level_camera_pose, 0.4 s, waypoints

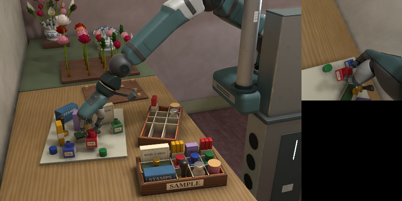R -208 556 924, -13 98 16, -80 0 -61, 11, tips 15 28 124, 16 63 125, 7 44 65. Base. Camera 637, -1 44 90, 100 2 0
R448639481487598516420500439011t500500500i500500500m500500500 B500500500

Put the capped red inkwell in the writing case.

R469634494490598515417500444000t501510497i501491498m500500499
